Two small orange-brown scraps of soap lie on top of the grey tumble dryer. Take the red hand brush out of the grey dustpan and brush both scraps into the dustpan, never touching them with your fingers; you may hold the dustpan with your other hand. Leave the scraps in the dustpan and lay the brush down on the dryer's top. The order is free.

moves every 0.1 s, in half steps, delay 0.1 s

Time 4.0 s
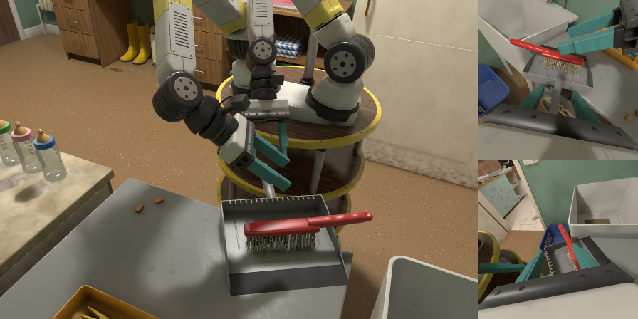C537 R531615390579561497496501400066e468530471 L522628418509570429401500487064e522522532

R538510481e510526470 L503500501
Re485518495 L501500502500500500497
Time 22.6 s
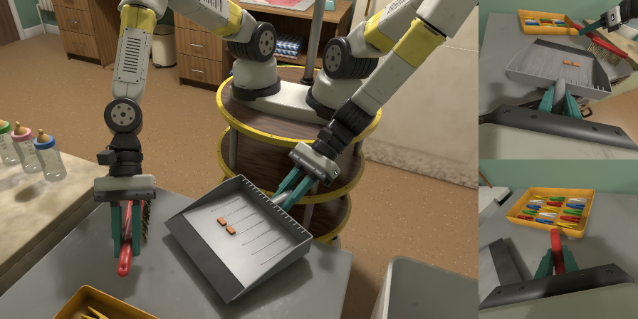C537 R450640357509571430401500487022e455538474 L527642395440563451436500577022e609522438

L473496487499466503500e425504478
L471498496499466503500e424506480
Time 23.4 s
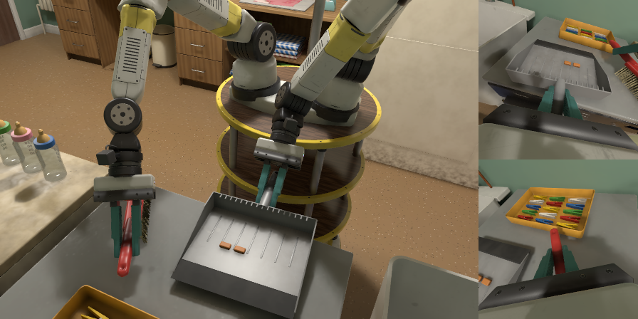C537 R450640357509571430401500487022e455538474 L519642396477564427404500530022e576522433

R503498503501498502500 L514506525509468501500
R501498504 L515510522509472501500
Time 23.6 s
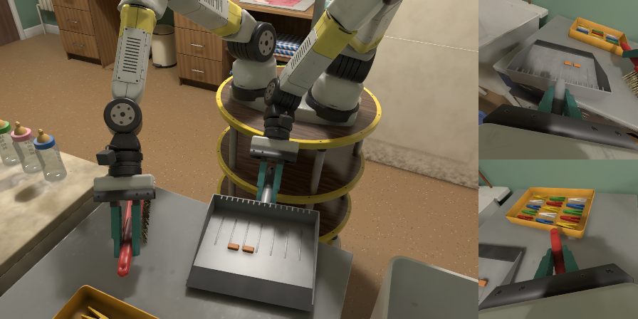C537 R450640357509571430401500487022e455538474 L520643399488566426401500517022e571522434

L514512518506478500500
L510516515504486500500
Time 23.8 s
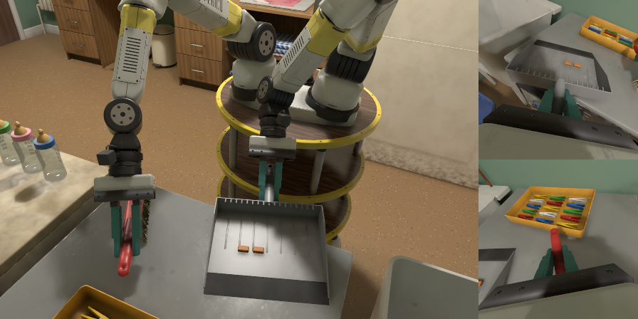C537 R450640357510571430401500486022e455538474 L522644401496569428400500505022e568522435

L506514510506492500500
L504510505
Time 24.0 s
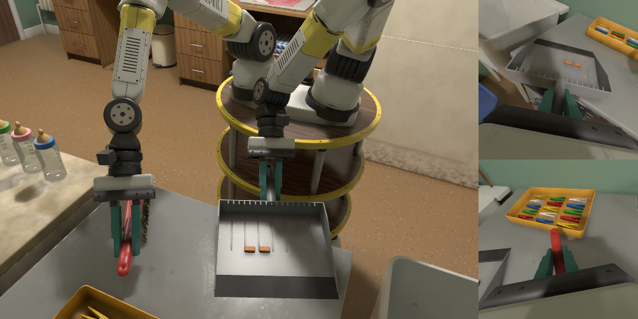C537 R450640357510571430401500486022e455538474 L523645402501569428400500499022e565524434

hold
L503502501
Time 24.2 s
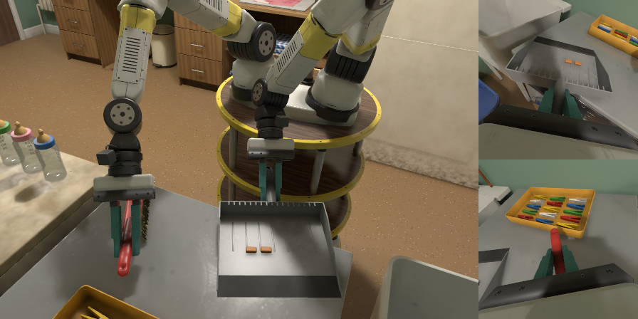C537 R450640357510571430401500486022e455538474 L523647403501570428400500498022e565525433

hold
hold
L501498502501502502500
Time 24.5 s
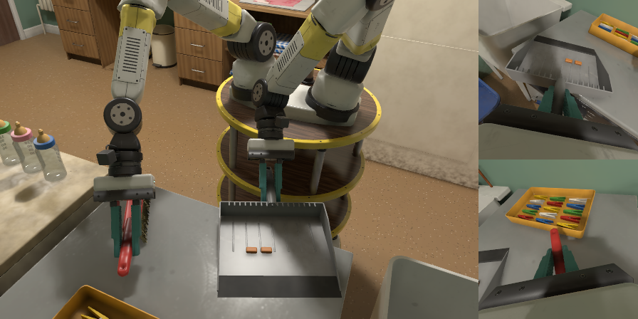C537 R450640357510571430401500486022e455538474 L523647403502570429400500498022e565525433

hold
hold
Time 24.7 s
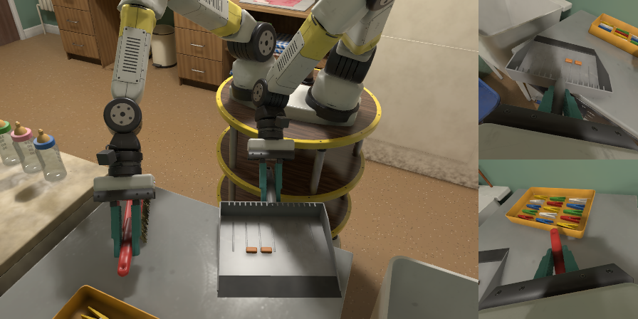C537 R450640357510571430401500486022e455538474 L523647403501570429400500498022e565525433

L501498502
R501500504500500500528 L501500502500498500528
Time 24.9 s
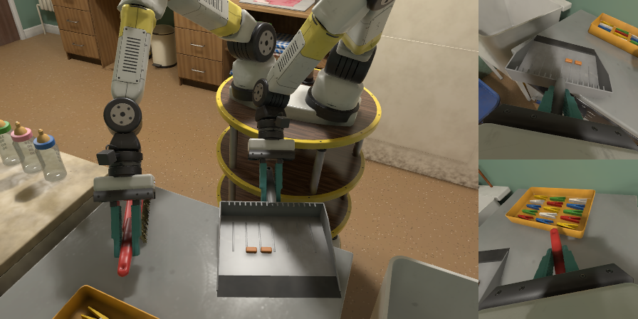C537 R450640357510571430401500486022e455538474 L523647403501570429400500498022e566524433

hold
L501498502500500500500
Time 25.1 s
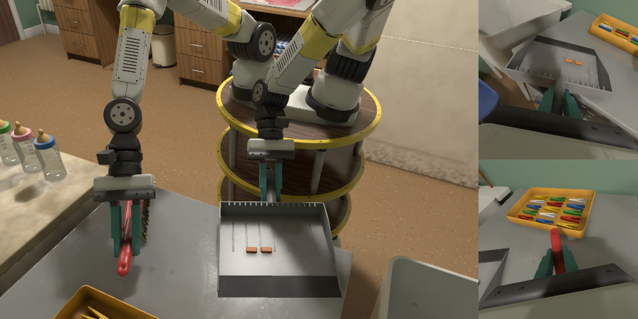C537 R450641357510571430401500486022e454538474 L523647403502570429400500497022e565525433

hold
R501498502
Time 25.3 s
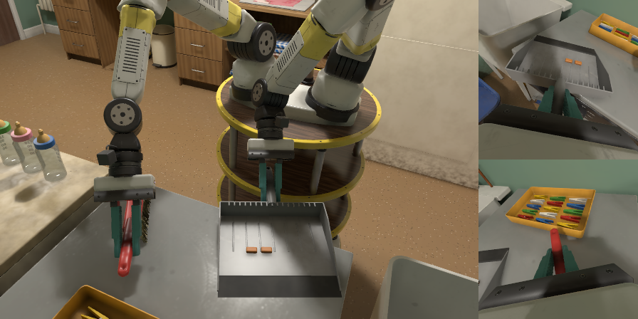C537 R450641357510571430401500486022e455538474 L523647403502570429400500498025e565525433

hold
L503500501
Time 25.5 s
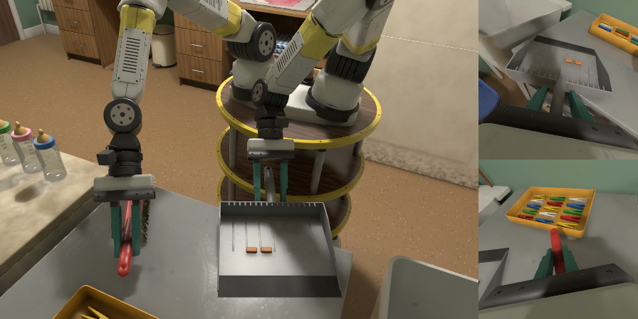C537 R450641357510571430401500486023e455538474 L523647403502570429400500498050e565525433

hold
hold
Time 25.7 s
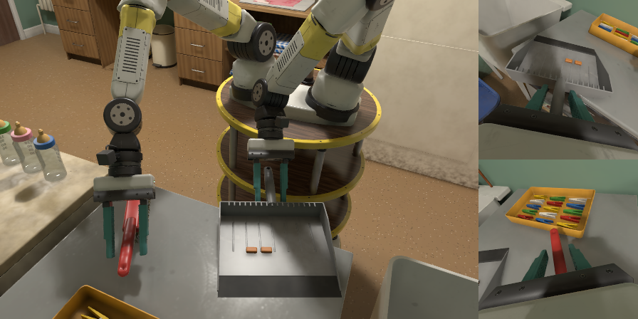C537 R450640357510571430401500486050e455538474 L523647403502570429400500498050e565525433

hold
R501494504 L501494502
R500486511 L500486506500498500500
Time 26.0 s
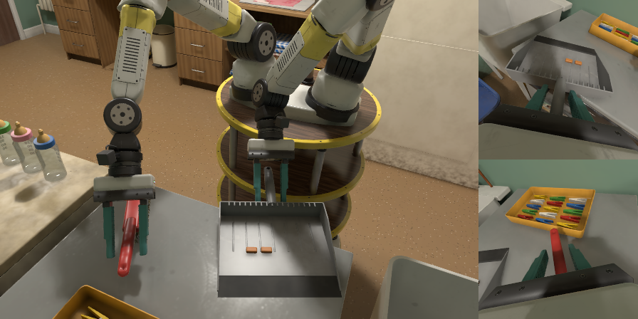C537 R450640357510571430401500486050e455538474 L523647403502570429400500498050e565525433

R500474522 L501470514
R497458536 L502450521
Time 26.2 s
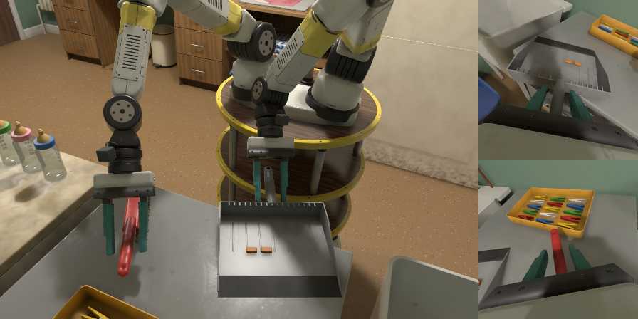C537 R450639358510571430401500486050e455537475 L523645404502570429400500497050e565523434

R495442547500500500515 L502430527502500499525
R493432554 L501418530
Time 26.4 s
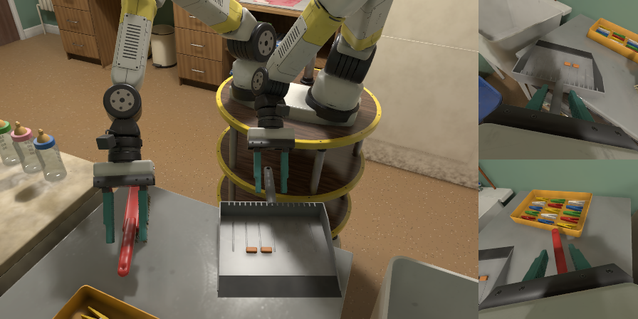C537 R449633363509571430401500486050e455533479 L523638406502570429400500497050e567519439

R496430555500500500540 L498412529500500500540
R495434553500500500540 L499416524500500500540
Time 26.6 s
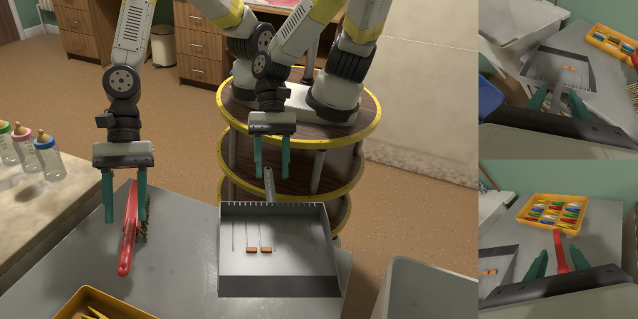C537 R449626368509570430401500487050e457527485 L523629409502571429400500497062e571511448

R496446545502500499540 L501432519500500500538
R497466527502500499529 L502460510
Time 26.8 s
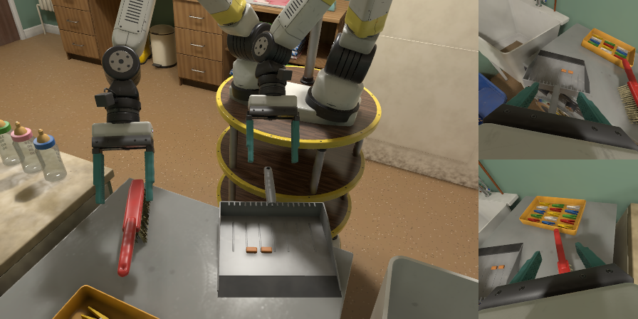C537 R448619374509570430401500487090e460521491 L523620412502571429400500497101e576505458

R501484513 L501482504
L501494502
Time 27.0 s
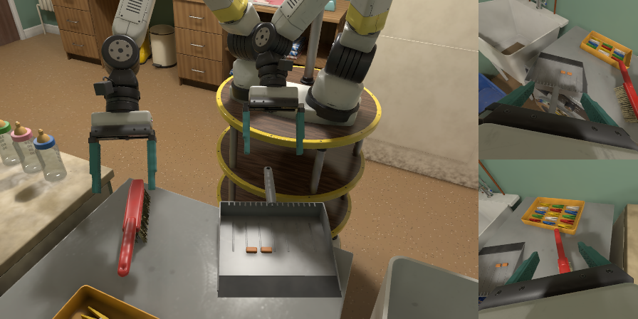C537 R448616376509571430401500487104e462517493 L523617413502571429400500497110e578502463

hold
hold
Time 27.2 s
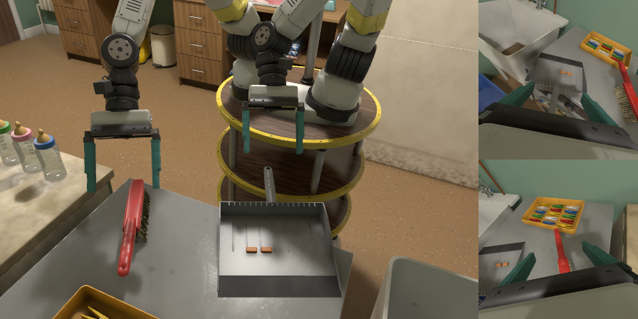C537 R447616377510571430401500487110e462517494 L523616413502571429400500497110e579501464

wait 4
R503496501 L503498501
hold
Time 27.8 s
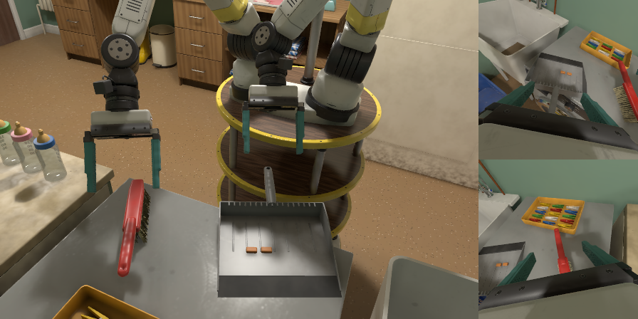C537 R447616377510571430401500487110e462517494 L523616413502571429400500497110e579501464

hold
hold
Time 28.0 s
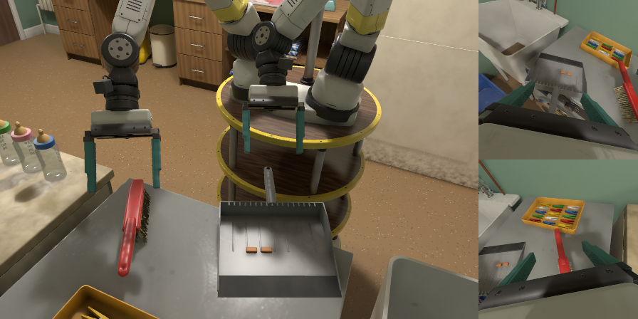C537 R448615377510571430401500487110e462517494 L523616413502571429400500497110e579501464

hold
hold
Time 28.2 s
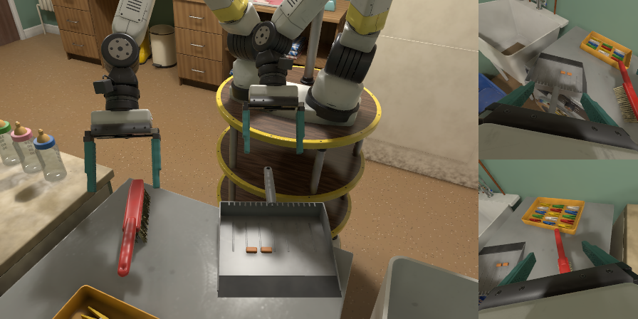C537 R448615377510571430401500487110e462517494 L523616413502571429400500497110e579501464

hold
hold
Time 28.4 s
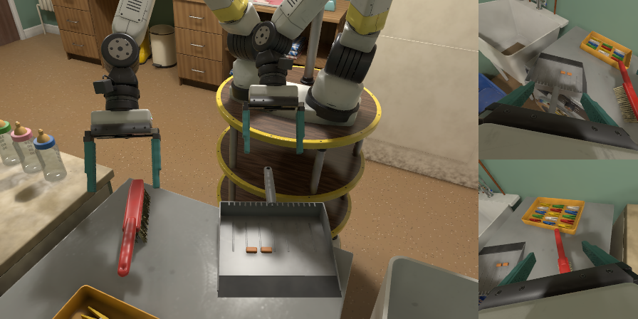C537 R448615377510571430401500487110e462517494 L523616413502571429400500497110e579501464

hold
hold
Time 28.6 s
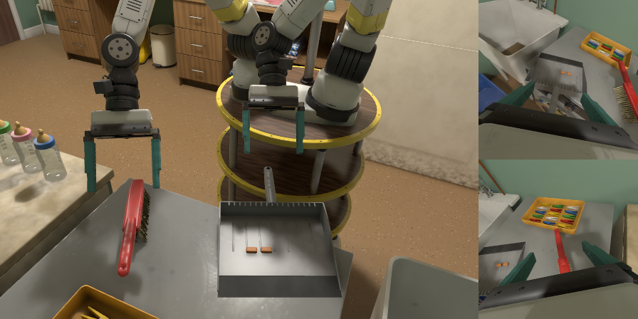C537 R448615377510571430401500487110e462517494 L523616413502571429400500497110e579501464

done
